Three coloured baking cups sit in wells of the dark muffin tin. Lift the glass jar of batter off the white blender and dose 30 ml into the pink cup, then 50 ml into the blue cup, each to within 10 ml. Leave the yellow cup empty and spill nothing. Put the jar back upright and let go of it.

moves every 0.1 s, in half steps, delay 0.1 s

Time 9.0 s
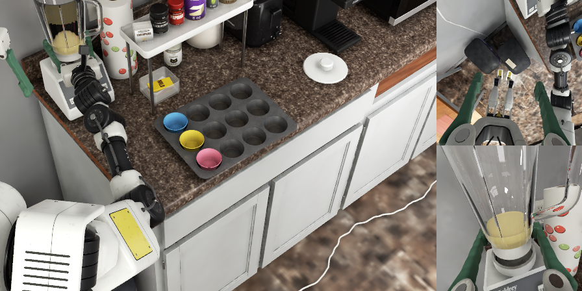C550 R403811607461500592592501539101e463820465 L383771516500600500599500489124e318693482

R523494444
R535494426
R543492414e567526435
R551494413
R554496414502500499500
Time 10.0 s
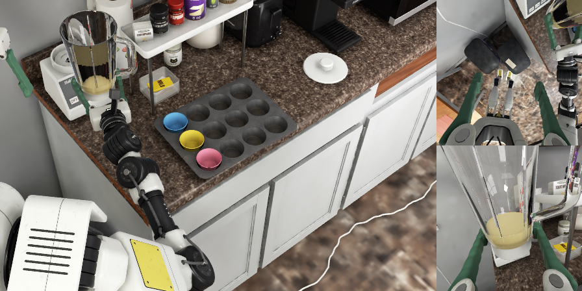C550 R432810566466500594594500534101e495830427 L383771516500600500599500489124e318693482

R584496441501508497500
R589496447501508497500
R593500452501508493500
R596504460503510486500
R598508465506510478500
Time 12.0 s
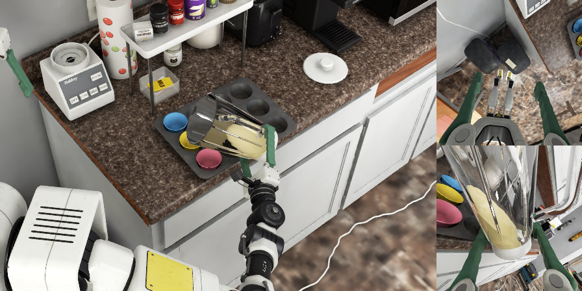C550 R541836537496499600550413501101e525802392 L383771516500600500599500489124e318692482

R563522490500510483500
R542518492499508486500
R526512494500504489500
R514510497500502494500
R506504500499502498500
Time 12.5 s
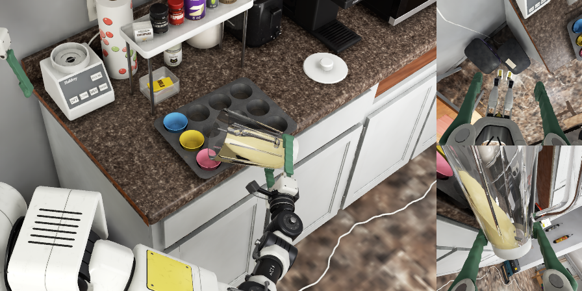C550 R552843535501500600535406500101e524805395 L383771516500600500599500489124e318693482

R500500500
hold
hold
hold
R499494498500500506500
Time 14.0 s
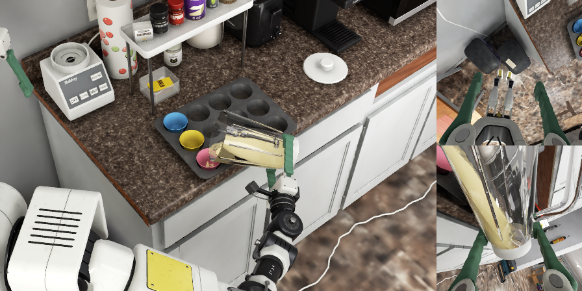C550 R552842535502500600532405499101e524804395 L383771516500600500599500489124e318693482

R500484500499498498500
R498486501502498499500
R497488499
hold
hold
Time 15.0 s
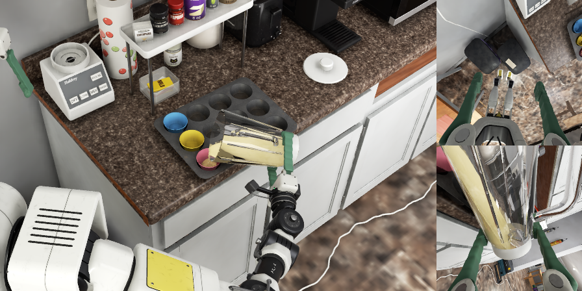C550 R552840535501500600528404500101e525802394 L383771516500600500599500489124e318693482

hold
hold
hold
hold
R498492501501500502500
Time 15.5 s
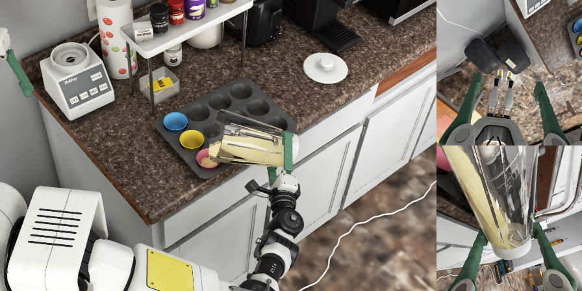C550 R552840535501500600528404500101e525802394 L383771516500600500599500489124e318693482

R498490501
hold
hold
hold
hold
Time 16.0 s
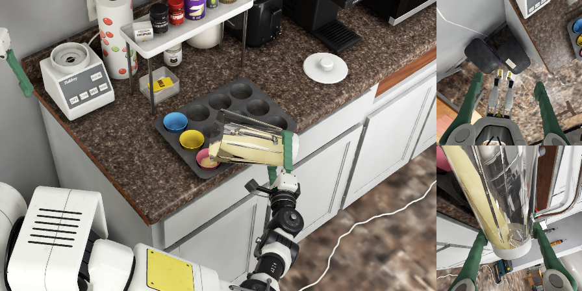C550 R552839535501500600527404500101e525802394 L383771516500600500599500489124e318693482

hold
R497492499501500502500
hold
R499492498
hold
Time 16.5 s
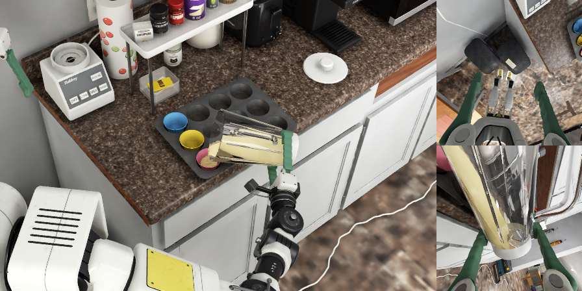C550 R552839535501500600527404499101e525802394 L383771516500600500599500489124e318693482

hold
hold
hold
hold
hold
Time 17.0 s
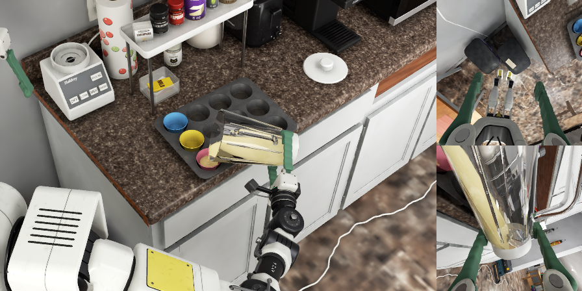C550 R552839535501500600527404499101e525802394 L383771516500600500599500489124e318693482

R497494499500500504500
R499500498500500511500
R500506500500500517500
R500508500501500519500
R500506500500502517500
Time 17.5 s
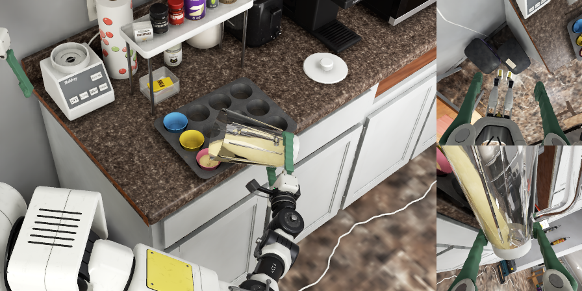C550 R552841535501500600535406500101e524804395 L383771516500600500599500489124e318693482

R499500498501502513500
R497492499501500508500
R496484501
R492478507500500504500
R484474519
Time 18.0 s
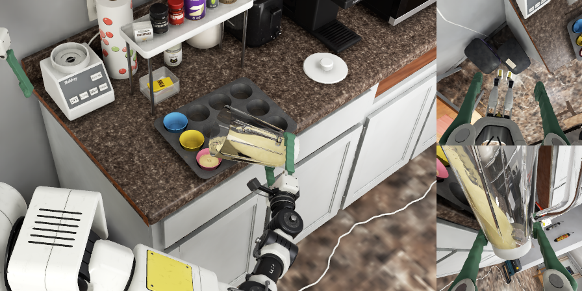C550 R552840536502500600539408499101e524804394 L383771516500600500599500489124e318693482

R473472535
R462470550
R453470560
R450476563
R448488564501498504500
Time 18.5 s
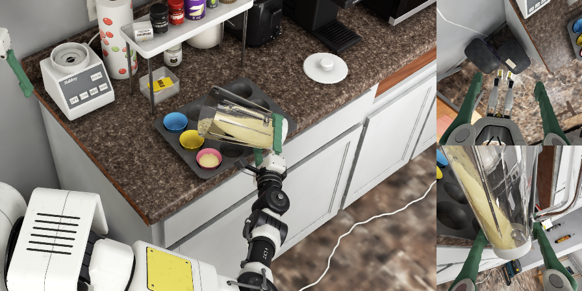C550 R541834551502501600539408500101e523806402 L383771516500600500599500489124e318692482

R448496564503498501500
R452496562
R459496553500500500500
R465494542500500500500
R474494527502498499500
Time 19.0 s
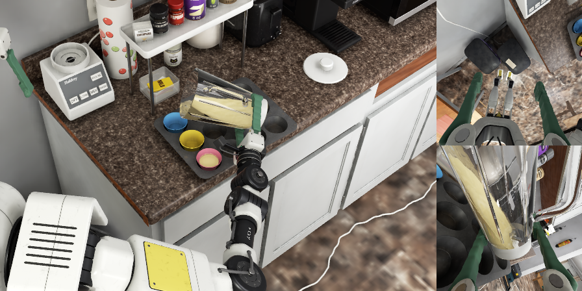C550 R531834566502501600537407500101e517811414 L383771516500600500599500489124e318692482

R484494515
R491496506501500502500
hold
R497498499
R499498498
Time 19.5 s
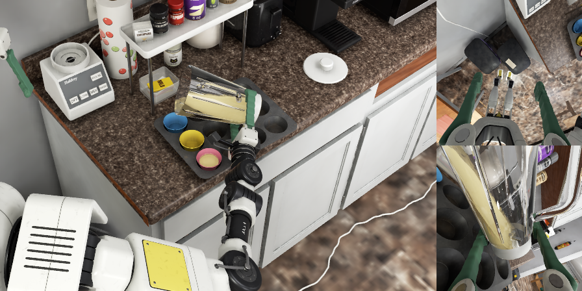C550 R528835569502500600535406499101e515813418 L383771516500600500599500489124e318692482

R499498498
hold
hold
hold
hold
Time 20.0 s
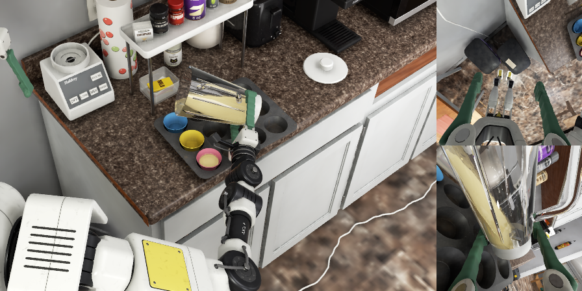C550 R528835569502500600535406499101e515813418 L383771516500600500599500489124e318693482

hold
hold
hold
hold
R497494499501500502500
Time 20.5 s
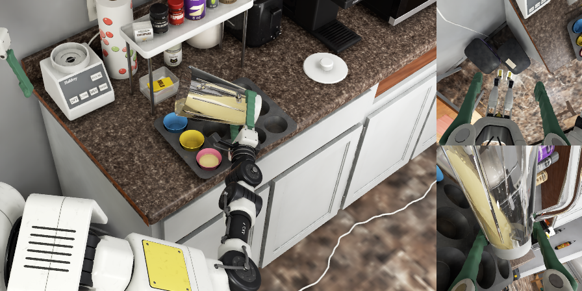C550 R528835569502500600535406500101e515813418 L383771516500600500599500489124e318693482

hold
R499492498500500500500
R499492498501500497500
R497492499501500497500
R497492499501500497500
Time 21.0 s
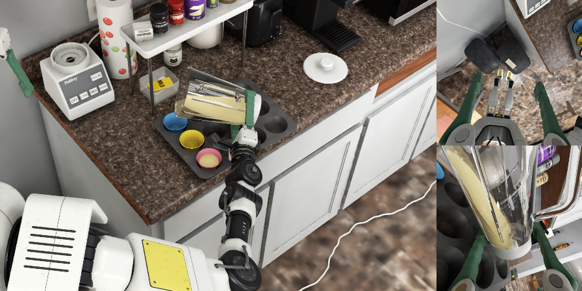C550 R528835569502500600531405500101e515813418 L383771516500600500599500489124e318693482

R499488498501500497500
R499486498499500498500
R497486499500500500500
R497488499
hold
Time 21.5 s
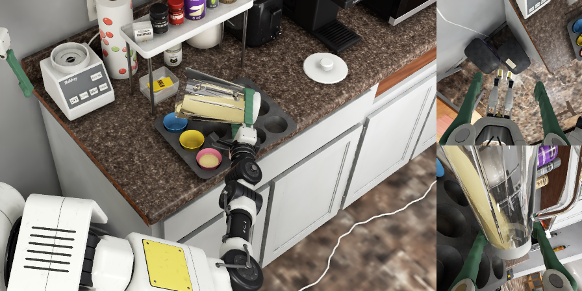C550 R527834569502500600527404500101e516812418 L383771516500600500599500489124e318692482

R499492498501500502500
hold
hold
hold
hold
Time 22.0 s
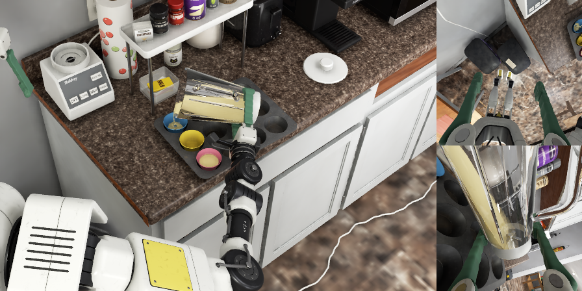C550 R528833569502500600526403500101e516812418 L383771516500600500599500489124e318693482

R497492499
hold
R499492498
hold
hold
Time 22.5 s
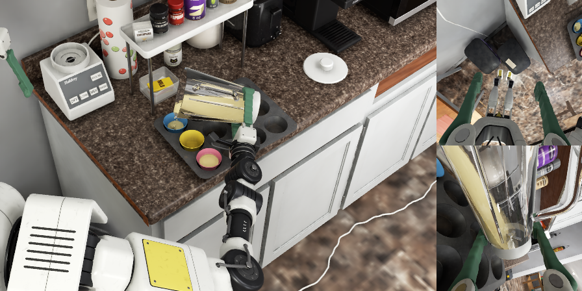C550 R527833569502500600526403500101e516812418 L383771516500600500599500489124e318693482

hold
hold
hold
R497492499501500502500
R497490499
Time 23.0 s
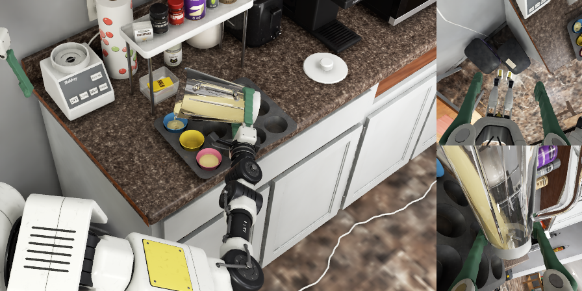C550 R527833569502500600525403500101e516812418 L383771516500600500599500489124e318693482

R499490498501500502500
hold
hold
hold
hold
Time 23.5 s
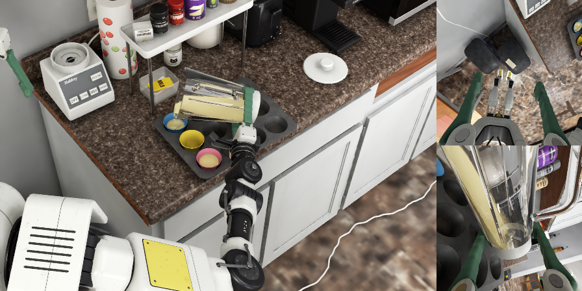C550 R527832569502500600524403500101e517811417 L383771516500600500599500489124e318693482

R497494499
hold
hold
hold
hold
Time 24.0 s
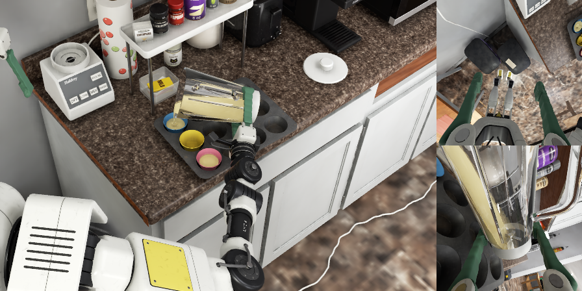C550 R527832569502500600524403500101e517811417 L383771516500600500599500489124e318693482

hold
hold
hold
hold
hold
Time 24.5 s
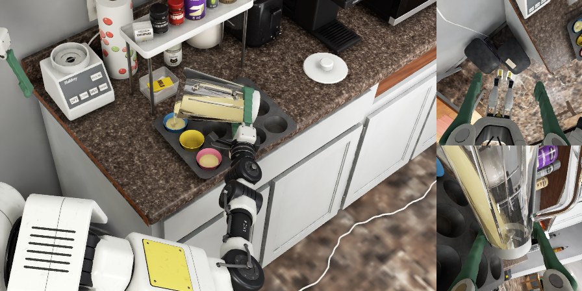C550 R527832569502500600524403500101e517811417 L383771516500600500599500489124e318693482

hold
hold
hold
hold
hold
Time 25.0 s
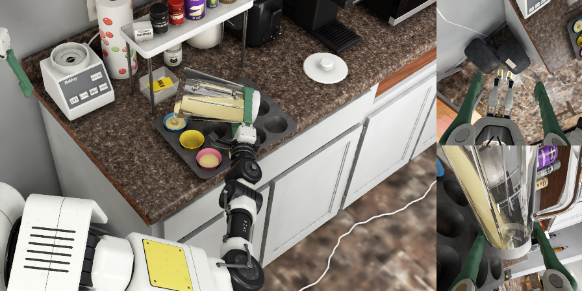C550 R527832569502500600524403500101e517811417 L383771516500600500599500489124e318693482

hold
hold
hold
hold
R499494498502500506500
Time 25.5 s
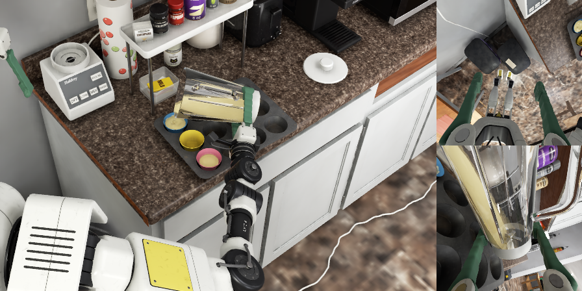C550 R527832569502500600524403500101e517811417 L383771516500600500599500489124e318693482

R499494498501500508500
R500492500501500513500
R502486499501500519500
R499484498500500528500
R497482499500500532500
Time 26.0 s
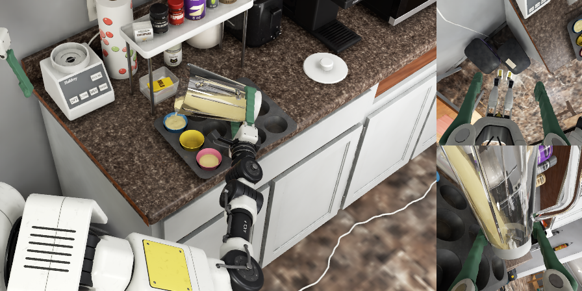C550 R528831569502500600537407500101e516812417 L383771516500600500599500489124e318693482

R494478496501500534500e504496494
R486474493501498534500
R468472485501496534500
R452472476501494536500
R434470468501492536500
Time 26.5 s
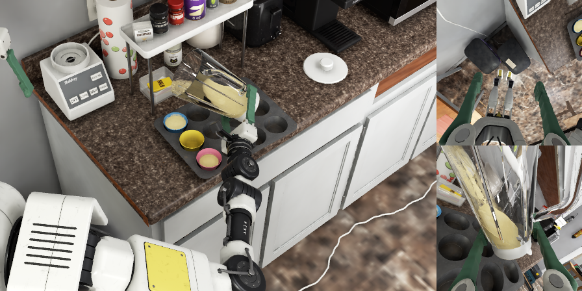C550 R521826566500501600565424501101e517812412 L383771516500600500599500489124e318693482

R419470464501490536500
R406470460501490534500
R400470460499490535500
R395472464499488535500e497508475
R395472469499488535500e494510485
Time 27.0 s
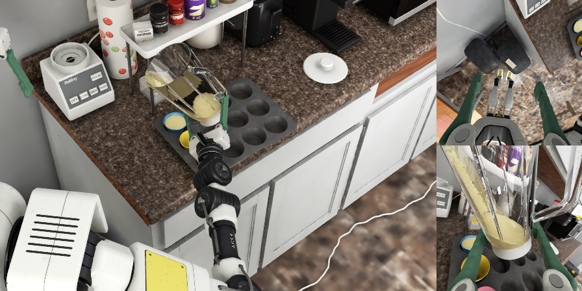C550 R496819555491500600587451508101e517814403 L383771516500600500599500489124e318693482

R393472476496488534500
R392470483496488534500
R390472490496488534500
R391474496496488534500
R393476506496488532500
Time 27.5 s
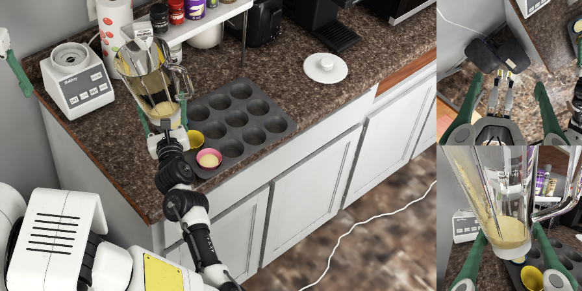C550 R469813551482501598596479518101e512820403 L383771516500600500599500489124e318693482

R395480516497488529500
R396486526497488520500
R400490536499490513500e452526562
R404490547500490506500e451520571
R410496555501488502500
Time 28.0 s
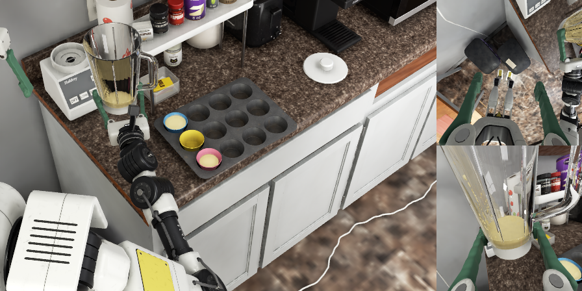C550 R441810559472500596596501528101e499830416 L383771516500600500599500489124e318692482

R415496562500488500500
R422496568502490499500
R427496576501492497500
R433496581501492497500
R441494584502494499500
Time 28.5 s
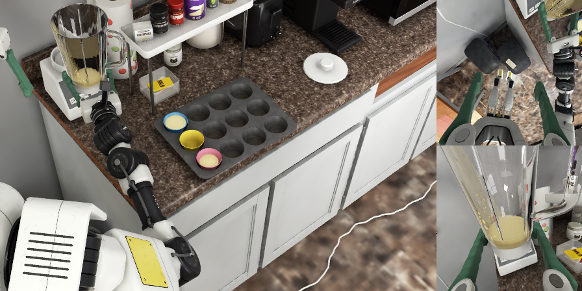C550 R418810579463500593593501537101e483832438 L383771516500600500599500489124e318693482

R446496586
R452496586
R457494582
R466494567
R477494550
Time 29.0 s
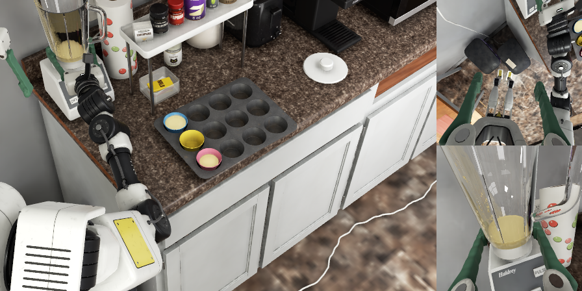C550 R404810604461499592592502539101e463823462 L383771516500600500599500489124e318693482

R490496528
R496494510
R501494502
hold
hold
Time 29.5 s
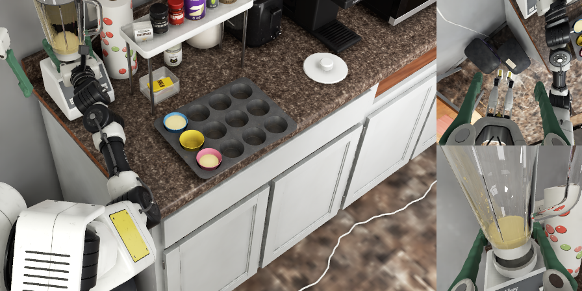C550 R402810609461500592592501539101e460821466 L383771516500600500599500489124e318693482

R499496498
R499496498501500497500
hold
R501494497503500497500
R500496496505500491500
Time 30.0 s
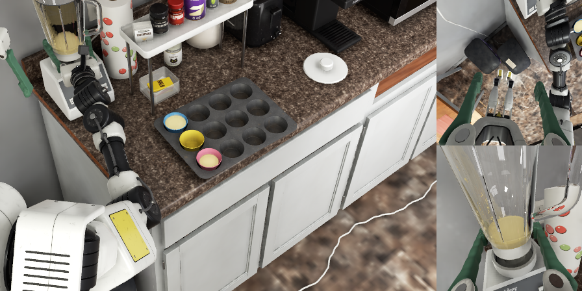C550 R402811609461500592592500539101e460821466 L383771516500600500599500489124e318693482

R500498496508500488500
R499500498510500487500
R499502498510500487500
R499502498508500488500
R499504498506500493500
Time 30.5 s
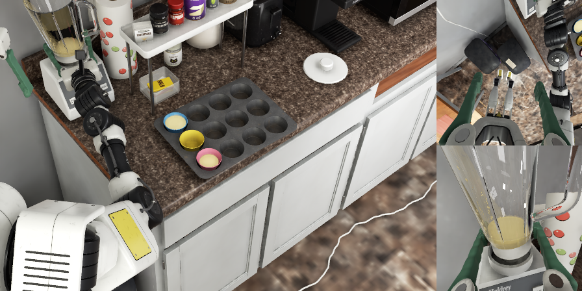C550 R402812608461496592591486538101e461821466 L383771516500600500599500489124e318693482

R497502497
R494500496
R494496496
R493496494
R494496491
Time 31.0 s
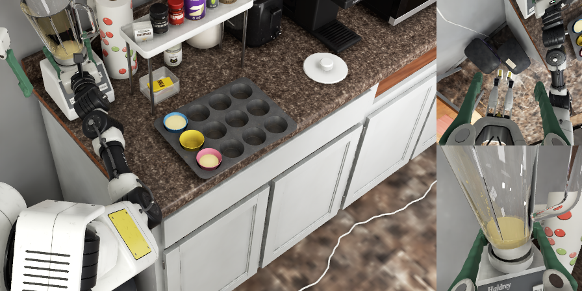C550 R401814608461496592591484538101e460821465 L383771516500600500599500489124e318693482

R498496494498500501500
R501498497496500506500
R503498501493500509500
R503502501491500510500e501496502
R503500501494500511500
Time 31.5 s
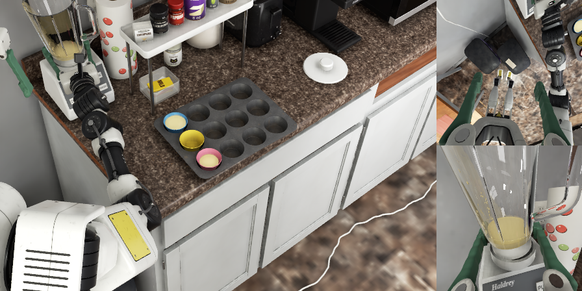C550 R401815607461498592592490539101e460822465 L383771516500600500599500489124e318693482

R503502501493500509500
R503504501492500507500
R503500503496500506500
R503500501
R501502497
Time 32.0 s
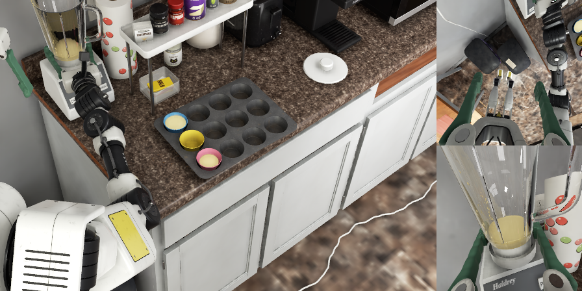C550 R402817609461501592592500539101e459821465 L383771516500600500599500489124e318693482

R501502497
R499502498
R499498498
R499498498
hold
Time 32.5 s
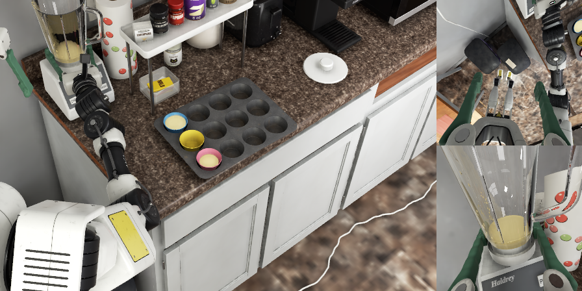C550 R402819608461501592592500539101e459822465 L383771516500600500599500489124e318693482

hold
hold
hold
R501496497
hold
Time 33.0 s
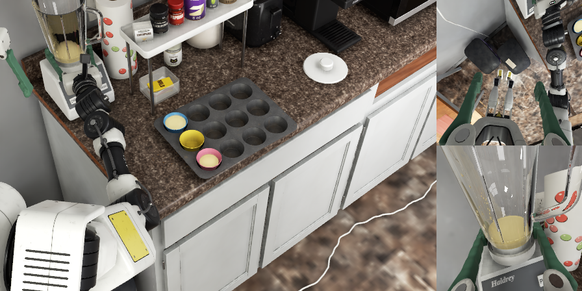C550 R402819608461501592592500539101e459822465 L383771516500600500599500489124e318693482

hold
R501498497500500500523
hold
hold
hold
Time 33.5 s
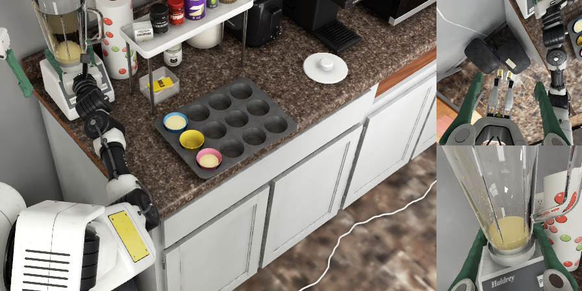C550 R402817608461500592592500539109e459822465 L383771516500600500599500489124e318693482

hold
hold
R500504500
R502502495
R505500485
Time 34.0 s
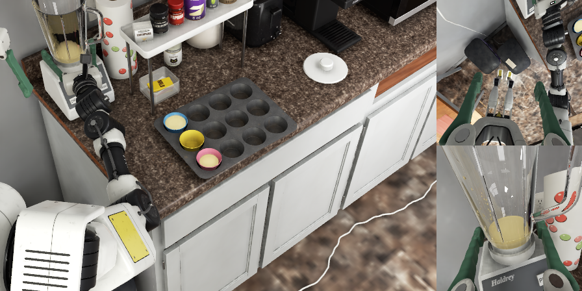C550 R403819608461501592592500539124e459822464 L383771516500600500599500489124e318693482

R513498467
R522498448
R531500427503500501500
R537500414e562534428
R538500407
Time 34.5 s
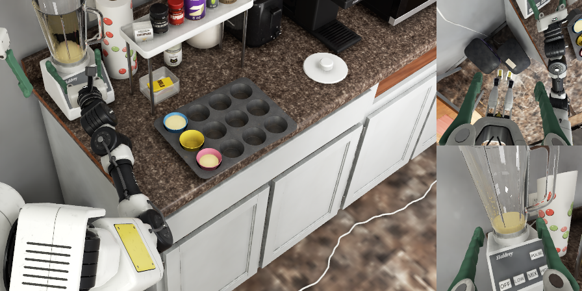C550 R408819594461500592592500539124e467828455 L383771516500600500599500489124e318693482

R537498410
R532498423
R526498440
R515500462500498500500
R508500482
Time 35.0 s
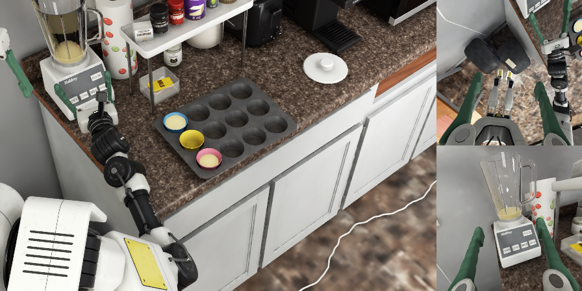C550 R417818572461500592592500539124e483834434 L383771516500600500599500489124e318693482

R504500494
hold
hold
hold
hold
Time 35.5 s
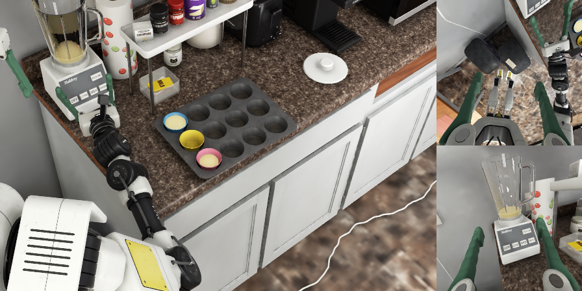C550 R418818571461500592592500539124e484834433 L383771516500600500599500489124e318693482

hold
R499500503
hold
hold
hold
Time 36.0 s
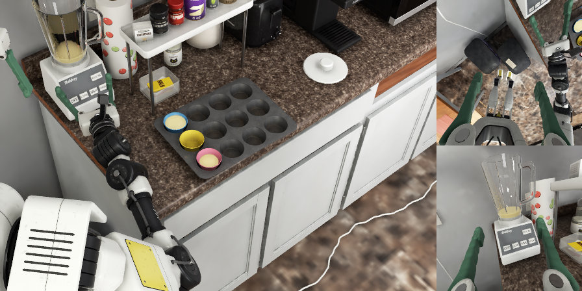C550 R418818572461500592592500539124e483834434 L383771516500600500599500489124e318693482

hold
hold
hold
hold
hold
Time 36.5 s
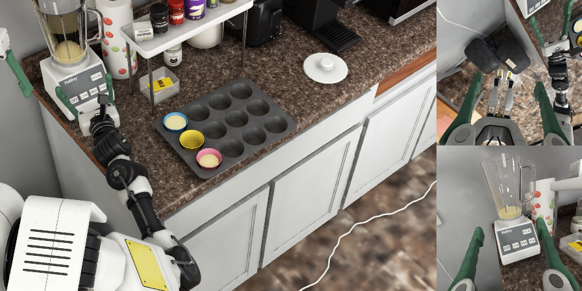C550 R418818572461500592592500539124e483834434 L383771516500600500599500489124e318693482

hold
hold
hold
hold
hold
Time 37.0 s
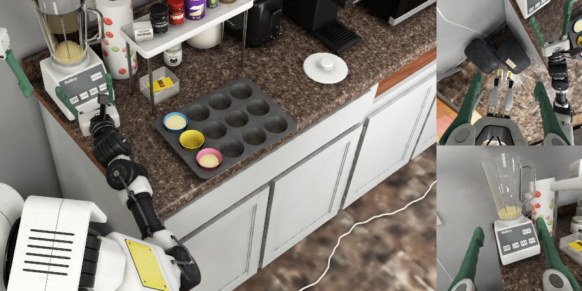C550 R418818572461500592592500539124e483834434 L383771516500600500599500489124e318693482

hold
hold
hold
hold
hold
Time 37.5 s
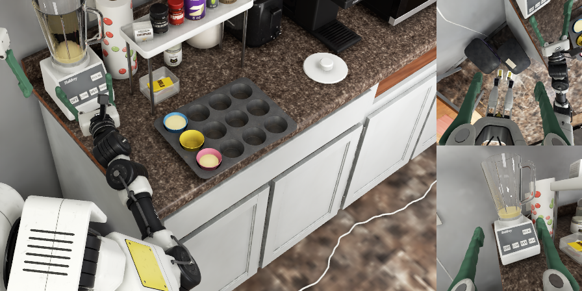C550 R418818572461500592592500539124e483834434 L383771516500600500599500489124e318693482

done
